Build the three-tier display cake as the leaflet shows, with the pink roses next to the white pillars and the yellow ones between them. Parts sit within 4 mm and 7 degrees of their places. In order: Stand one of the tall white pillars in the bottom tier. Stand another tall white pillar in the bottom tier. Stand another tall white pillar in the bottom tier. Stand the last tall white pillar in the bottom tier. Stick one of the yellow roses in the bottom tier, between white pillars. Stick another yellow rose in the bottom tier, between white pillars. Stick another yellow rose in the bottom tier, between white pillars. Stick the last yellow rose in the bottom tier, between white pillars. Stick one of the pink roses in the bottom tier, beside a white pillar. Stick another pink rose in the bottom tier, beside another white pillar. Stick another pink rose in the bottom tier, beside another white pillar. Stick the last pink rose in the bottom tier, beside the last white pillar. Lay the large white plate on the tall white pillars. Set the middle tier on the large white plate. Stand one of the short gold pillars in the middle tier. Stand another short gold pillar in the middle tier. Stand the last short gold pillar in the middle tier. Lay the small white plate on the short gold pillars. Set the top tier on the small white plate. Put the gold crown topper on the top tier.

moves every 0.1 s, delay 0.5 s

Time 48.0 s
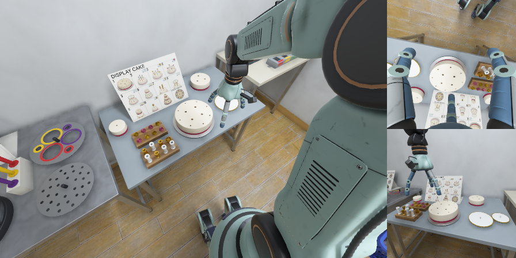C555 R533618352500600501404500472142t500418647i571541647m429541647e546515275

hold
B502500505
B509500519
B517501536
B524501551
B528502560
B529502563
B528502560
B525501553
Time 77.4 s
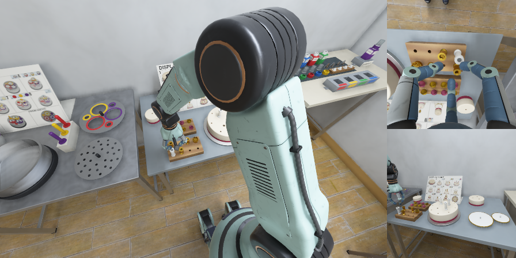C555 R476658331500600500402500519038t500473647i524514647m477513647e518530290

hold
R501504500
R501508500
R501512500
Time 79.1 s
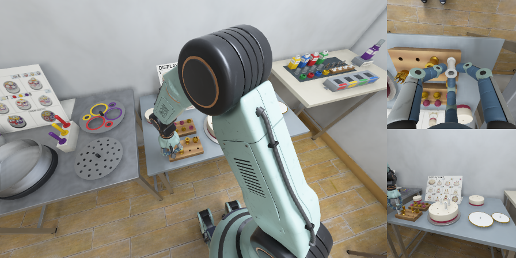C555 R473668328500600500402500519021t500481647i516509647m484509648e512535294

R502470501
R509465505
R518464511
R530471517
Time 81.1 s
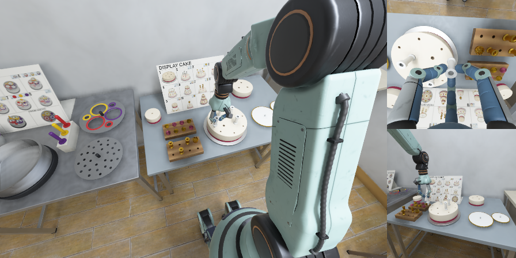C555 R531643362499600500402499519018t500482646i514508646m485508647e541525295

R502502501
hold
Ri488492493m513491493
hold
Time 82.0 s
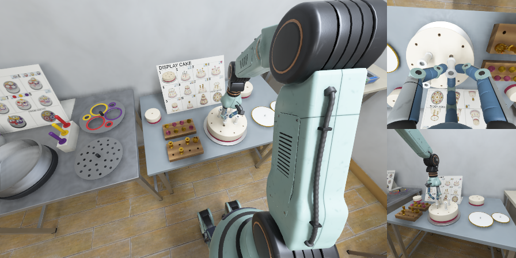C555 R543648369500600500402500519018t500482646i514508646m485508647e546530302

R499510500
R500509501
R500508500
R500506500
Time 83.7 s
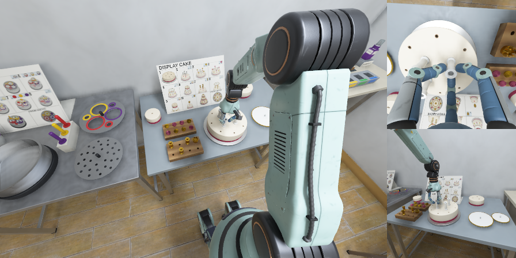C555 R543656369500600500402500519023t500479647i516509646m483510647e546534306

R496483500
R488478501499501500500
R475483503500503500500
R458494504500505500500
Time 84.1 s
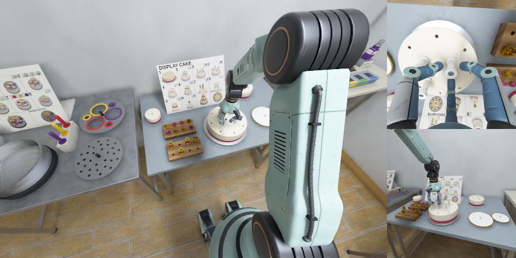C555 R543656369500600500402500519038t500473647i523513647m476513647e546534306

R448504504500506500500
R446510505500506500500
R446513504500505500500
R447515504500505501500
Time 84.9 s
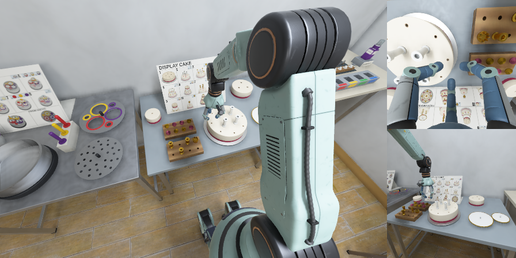C555 R520650371501600500404501527038t500473647i523513647m477513647e537534304

R449519504501506501500
R448519504501506501500
R452518504500505501500
R459516504500504501500
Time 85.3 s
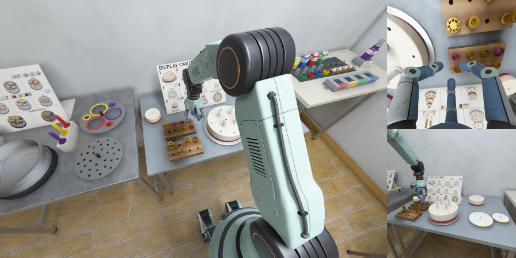C555 R497657372500600499406500535038t500473647i523513647m477513647e526542309

R470512503501503501500t500499500i501501500m499501500
R479508502501502500500
R487505501
R495503500500501501500
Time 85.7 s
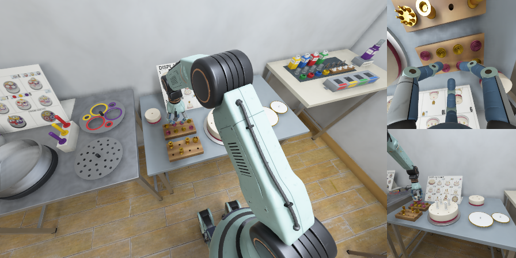C555 R478664373500600500409500542038t500473647i523513647m477513647e513554312

R499500500
hold
hold
R500503499
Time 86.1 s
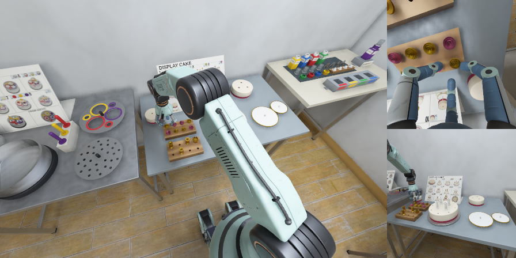C555 R462670374500600500412500547039t500472647i524514647m476514647e505565314

R501506498
R501510498
R501512499
R500512499
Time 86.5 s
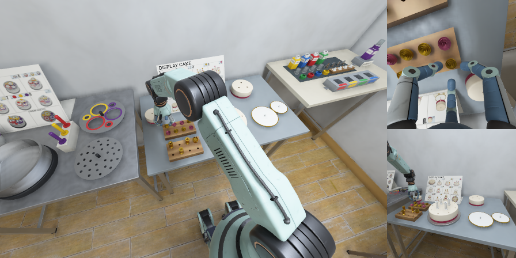C555 R459671374500600500412500548040t500472647i524514647m476514647e505566314

R500509500
R500507500
R500505500t500505500i496497500m505497500
R500504500
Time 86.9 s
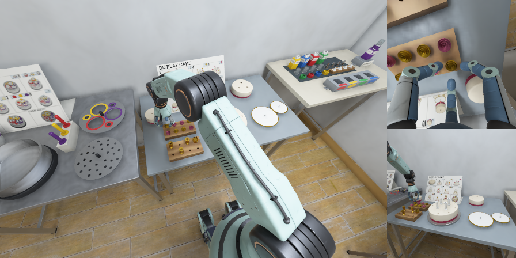C555 R459672374500600500412500548040t500472647i524514647m476514647e505566314

Rt500505500i496497500m505497500
R500501500t500505500i495498500m505497500
Rt500505500i495498500m505497500
Rt500505500i495497500m505497500
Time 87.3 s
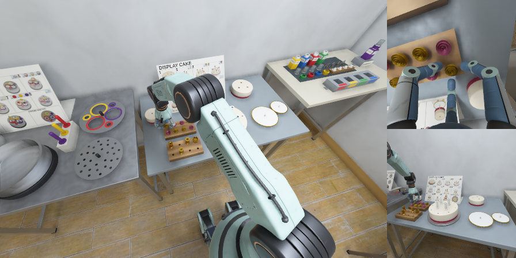C555 R459677374500600500412500548040t500472647i524514647m476514647e504569315

Ri496497500m501499500
R500499500t500502499i498498499m504498498
R500494500t500507497i493496496m509495495
R500486500t500509496i490494494m512493494
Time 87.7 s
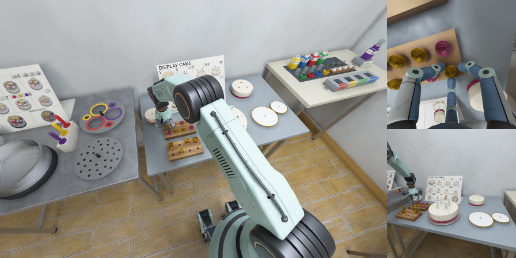C555 R459678374500600500412500548028t500478647i519511647m482511647e504570315

R502476499
R507470498
R522468495500501500500m510494495
R536471492500502499500
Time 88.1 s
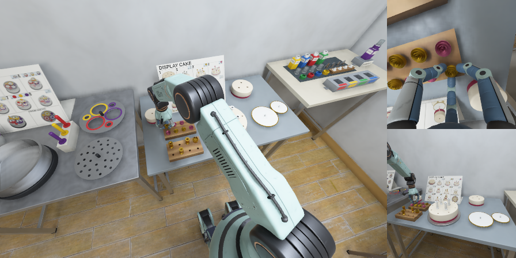C555 R459678374500600500412500548022t500481647i516510647m483510648e504569315

R545473491500503499500
R548478492499503500500t500510496i489494495m512492494
R549481494499502500500t500511495i487493494m513492493
R550483496500502499500i487493493m514491492
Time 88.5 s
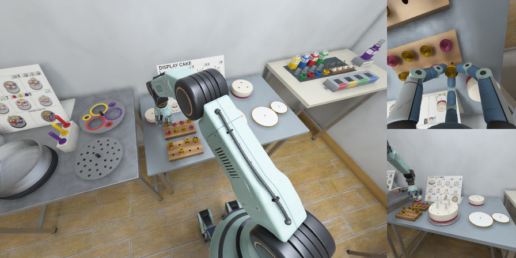C555 R461669373499600500412499548020t500481647i516509646m485509647e506563313

R550485497500503499500
R550486498499503500500t500509496i489494495m512492494
R551487501499502500500t500511495i488493494m513492493
R551488503500502499500t500508496i491495496m510494495
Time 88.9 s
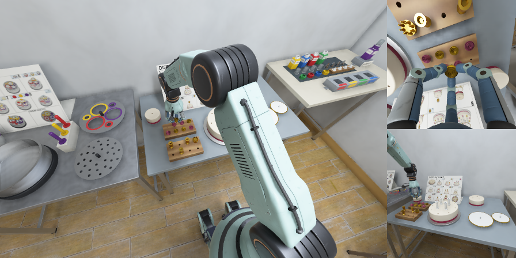C555 R476659370500600500414500551020t500481647i516509646m485509647e517547309

R552489504500503499500
R551490505i490494495m511493495
R551492507500502499500i491495495m510494495
R551493509500503499500
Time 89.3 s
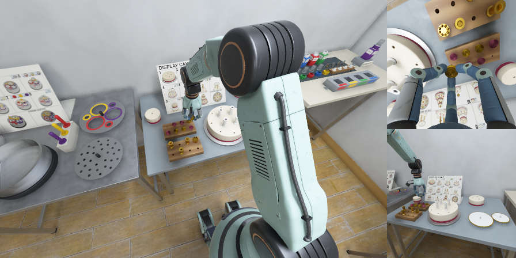C555 R501651369499600500416499555020t500482647i515509646m485509647e529537305

R551495511499503500500
R551497513500503500500t500508497i491495496
R550500515500502499500
R550504516500502499500
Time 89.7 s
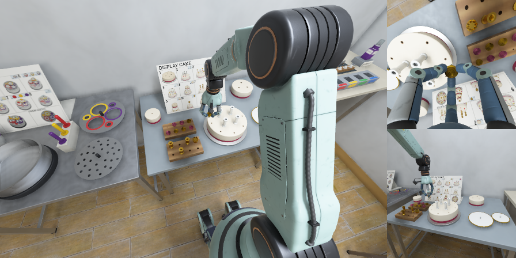C555 R523646371499600500418499557020t500482646i516509646m485509647e539532302

R547512518500503499500
R543518518
R532523514500502500500t500509496i489494495m511493494
R521527510t500510495i488493494m513492493
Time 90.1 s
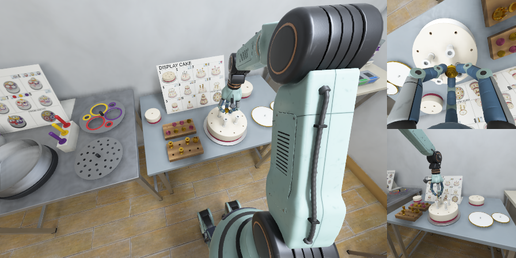C555 R543643375499600500420500560020t500482646i516509646m485509647e548532304

R510524506501501499500t500509496i490494495m511493494
R503517503501501499500t500508497i491495496m510493495
R500508501
hold
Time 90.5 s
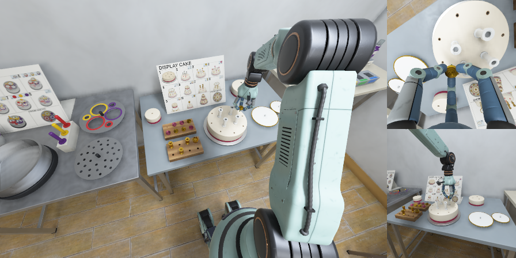C555 R566648384500600499423500563020t500482647i516509646m485509647e556539311

Rm510494495
R500500500
hold
R501504500
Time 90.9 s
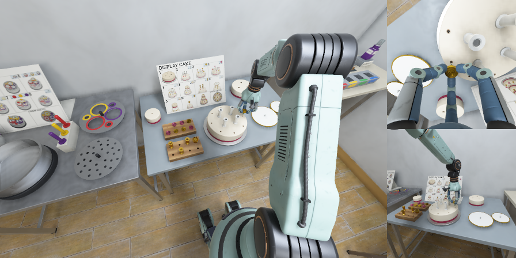C555 R572657387500600500424500565020t500482646i516509646m485509647e559546316

R501507500
R501508500
R500508500
R500509500
R500509500
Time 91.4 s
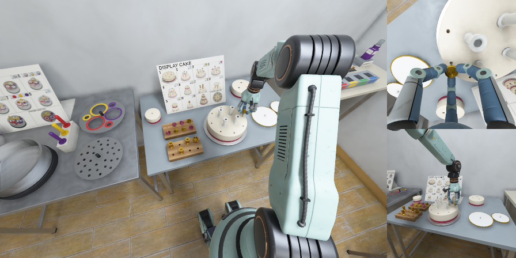C555 R572658387500600500424500565020t500482647i516509646m485509647e559546317

R500508500
R499507500
R499505500
R500504500
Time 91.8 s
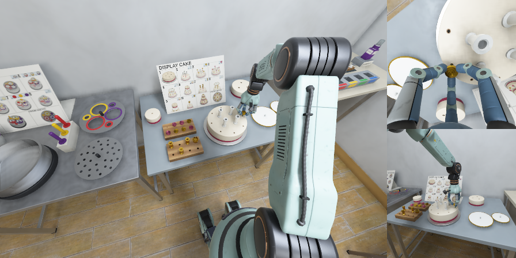C555 R572662387500600500424500565020t500482647i516509646m485509647e560548318

hold
hold
hold
Rt500506498i493496497m507495497
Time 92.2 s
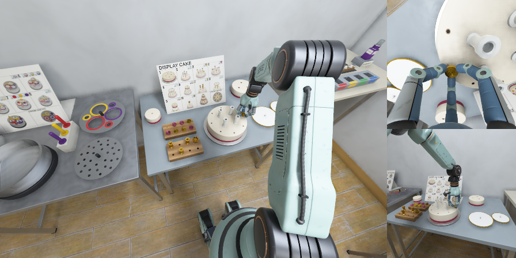C555 R572665387500600500424500565020t500482647i516509646m485509647e560550319

Rt500502499i498499499m502498499
Rt500499500i501501500m499501500
Rt500497500i503502500m497502500
Rt500495500i504502500m496502500
Rt500491500i508504500m492505500
Rt500494500i506503500m494503500
hold
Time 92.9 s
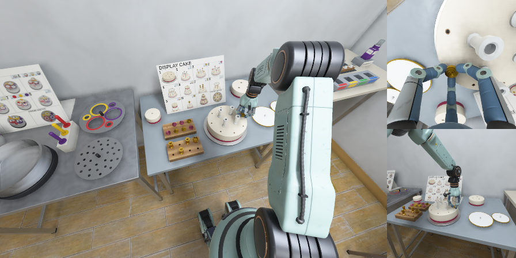C555 R572666387500600500424500565021t500481647i516510646m484509647e560550320

hold
hold
R500499500
R500493500
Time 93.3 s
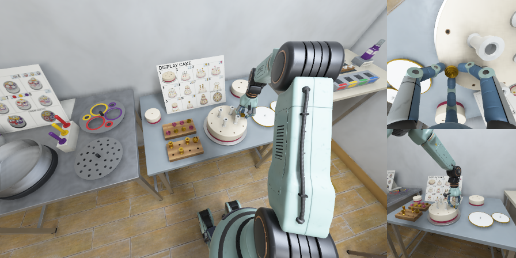C555 R572666387500600500424500565032t500475647i521512646m480512647e560550320

R500486500
R498477500500499500500
R493471500500496500500
R479469499500493500500
R464471499500491500500
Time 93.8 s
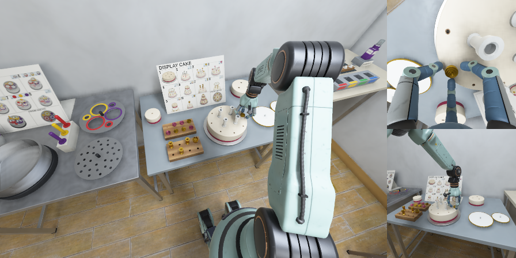C555 R572666387500600500424500565040t500472647i524514646m476514647e560550320

R454477499500490500500
R450486499500490500500
R449493499499491500500
R447497499499490501500
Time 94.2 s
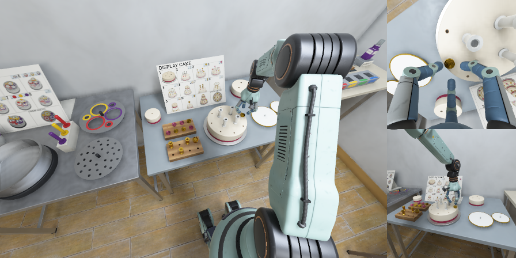C555 R570655387500600500422500562040t500472647i524514646m476514647e559545316

R447501499500490501500
R448504498500490500500
R448507498500490500500
R448511499500490501500
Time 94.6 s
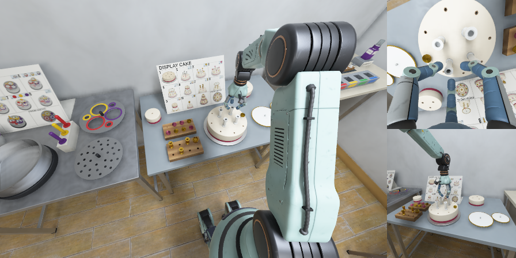C555 R550647386501600500413500550040t500472647i524514646m476514647e550539312

R449515499500490501500
R452519498500490501500
R455524499500491501500
R458529499500491500500
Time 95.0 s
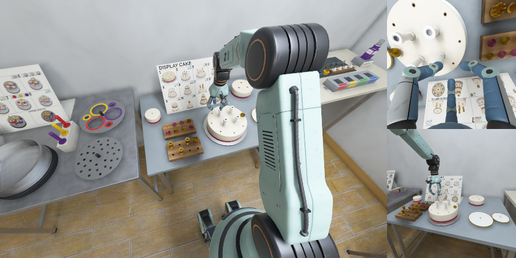C555 R527647385501600500407501536040t500472647i524514646m476514647e541540311

R468531499500491500500
R480529500501493501500
R490523500501495501500
R496517499500497500500
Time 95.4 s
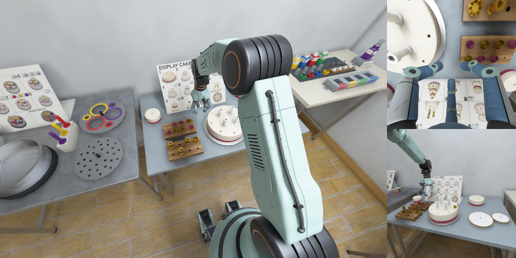C555 R508653384500600500403500524040t500472647i524514646m476514647e531546313

R499509500500498500500
hold
R500500500
hold
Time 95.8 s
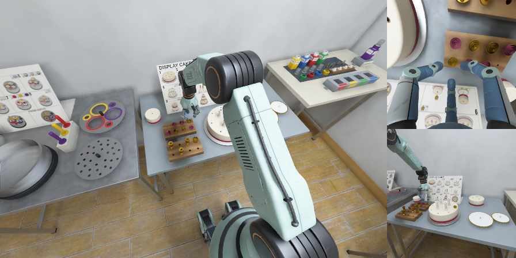C555 R493667384500600500401500511040t500472647i524514646m476514647e523555317

R500501500
R500505500
R500509500
R500513500
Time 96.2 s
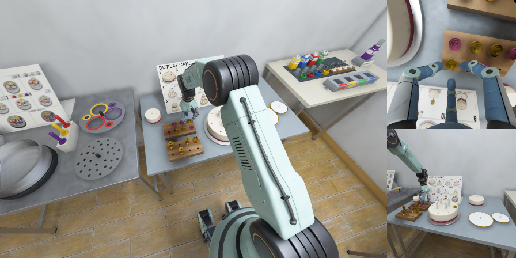C555 R493670384500600500400500508040t500472647i524514646m476514647e521558319

R500514500
R500512501
R500509501t500506500i496498500m505497500
R500506500
R500503499t500506500i496498500m505497500
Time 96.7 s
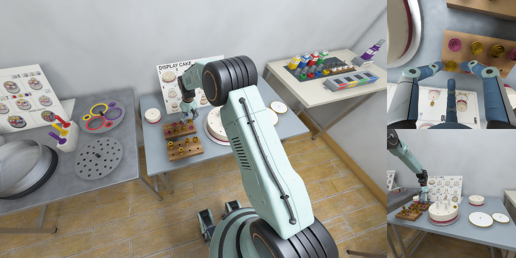C555 R492672384500600500400500508040t500472647i524514646m476514647e521559319

Rt500506500i496497500m506497500
R500500500t500506500i496497500m505497500
Rt500506499i496497500m506497499
Rt500500499i496498500m501499499
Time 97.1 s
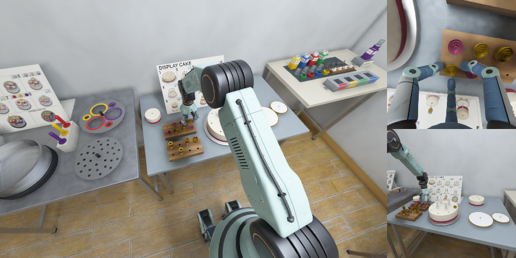C555 R492678384500600500400500508038t500474647i524514646m477513647e520562321

R500499500t500502499i499500500m503498499
R500494500t500507497i494497497m508495496
R500486500t500511496i490494495m513492494
R500476500t500509496
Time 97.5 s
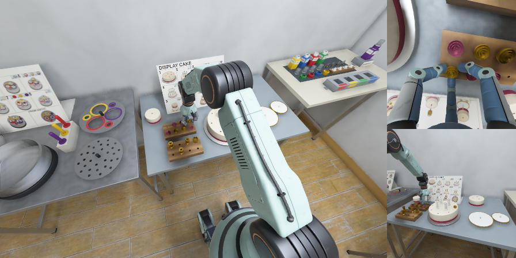C555 R493678384500600500400500508024t500481647i519511647m483510648e520563321

R502469498
R511467489500501500500
R523469478
R532476472499502500500
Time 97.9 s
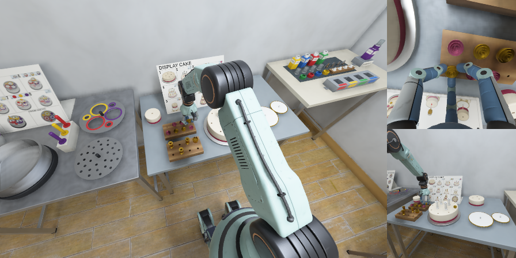C555 R493677384500600500400500508022t500482647i517510647m484510647e521562320

R538481469499502500500
R542485468499502500500t500510496i489493494m513491493
R543486470500502500500t500511495i487493493m514490492
R545487473500502499500t500512495i487492493m515490492
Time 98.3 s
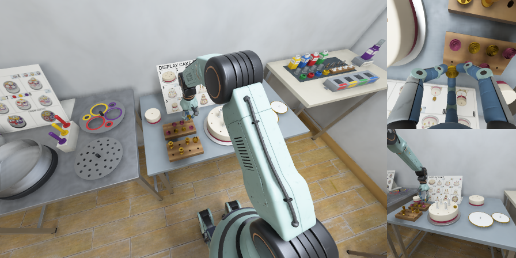C555 R495665382500600500400500509020t500483647i517510646m484510647e523553316

R547488475499502499500
R548490480499502500500
R550491483499502500500
R551495488499502499500t500510496i489494495m513492493
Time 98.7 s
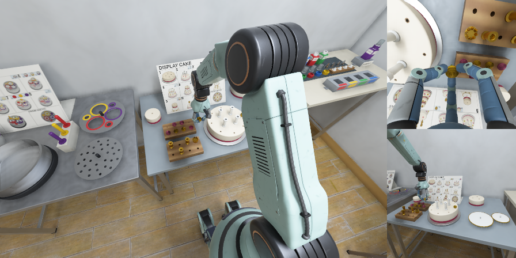C555 R510656369499600500401499511020t500483647i517509646m484510647e532537306

R550501494500502499500t500511495i488493494m515491492
R541510499500502499500i487492493
R529517502
R516518503499501499500t500510496i489493495m513491493
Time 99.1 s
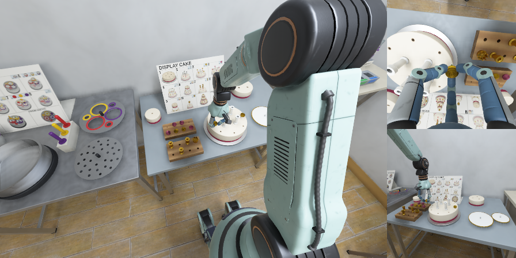C555 R531651359499600501401499514020t500483647i516509646m484509647e542527298

R507516503500501500500t500508497i492495496m511493495
R501509501m511493494
R500503500t500509496
hold
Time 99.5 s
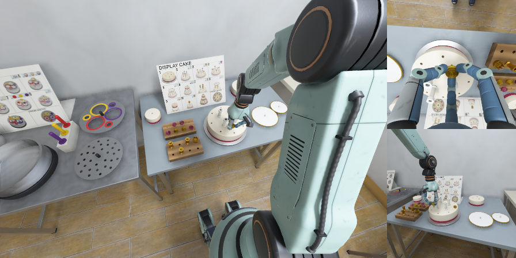C555 R551652356499600500402499517020t500483647i516509646m484509647e549526296

hold
R500504500
R501508501
R501510501
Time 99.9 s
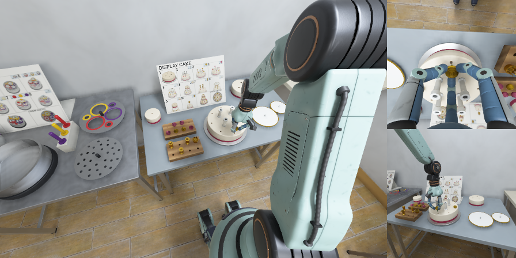C555 R556658357499600500402499518020t500483647i516509646m484509647e551529301

R500509500
R500508500
R500509500
R500508500
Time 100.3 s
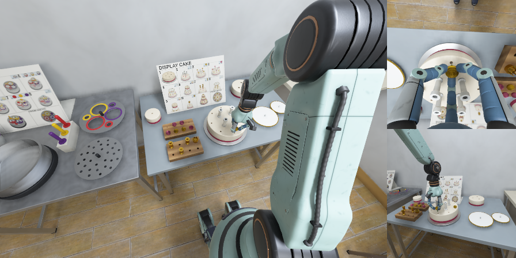C555 R556659357500600500402500518020t500483647i517509646m484510647e551529301

R500507500
R500505500
R500504500
hold
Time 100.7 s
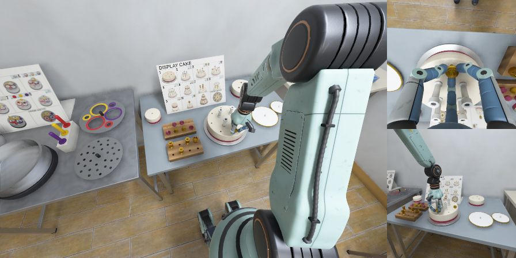C555 R556663357500600500402500518020t500483647i517509646m484510647e551532304

hold
Rt500507497i493495497m508494496
Rt500502499i497498499m503498499
Rt500499500i501501500m499500500
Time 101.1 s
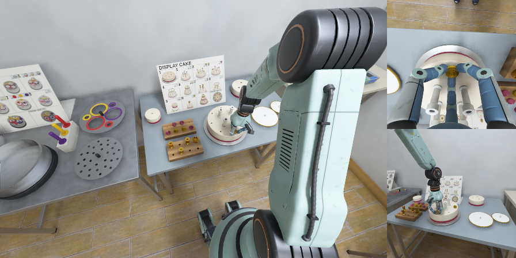C555 R556666357500600500402500518020t500483647i517509646m484510647e552533306

Rt500497500i503502500m497502500
Rt500495500i504503500m496502500
Rt500489499i509505500m492505499
Rt500492499i505503500m494503499
Rt500496500
R500499500
R500493500
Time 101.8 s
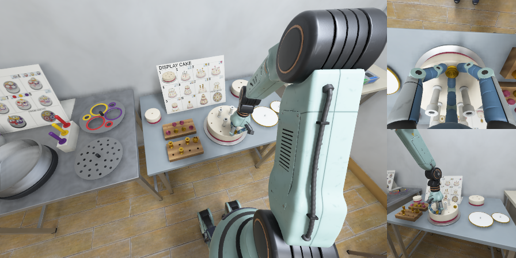C555 R556666357500600500402500518025t500480647i519511646m482511647e552533306

R500486500
R499476500500497500500
R495469501500493500500
R483465503500488500500
